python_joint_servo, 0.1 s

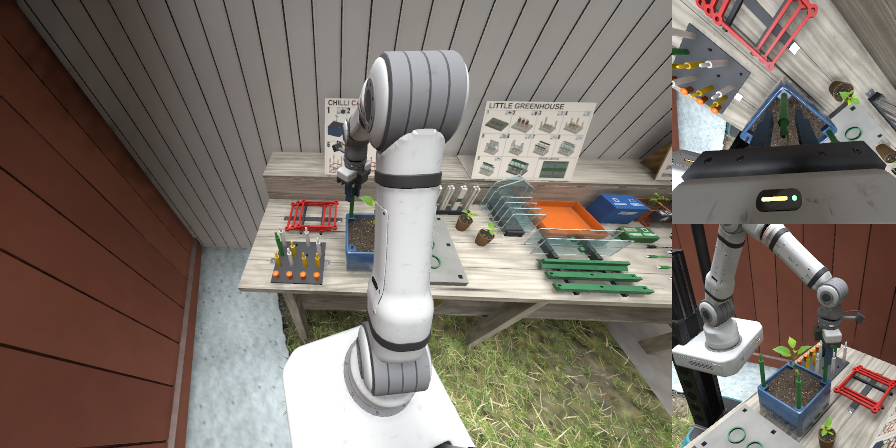R joints 13 21 105 0 55 -39, 545 -112 225, -1 0 -100, 44 -90 -1, 31. Torso joints 465. Base. Head -18 48. Camera -1 126 735, 64 -21 -74, -31 -95 0
arm.servo_j([0.226, 0.366, 1.832, -0.001, 0.955, -0.677])
arm.gripper.move(0.031)
torso.move(0.465)
base.move(0.000, 0.000, 0.000)
head.move(-0.313, 0.837)

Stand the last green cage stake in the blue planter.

arm.servo_j([0.223, 0.324, 1.787, -0.001, 1.040, -0.665])
head.move(-0.311, 0.837)
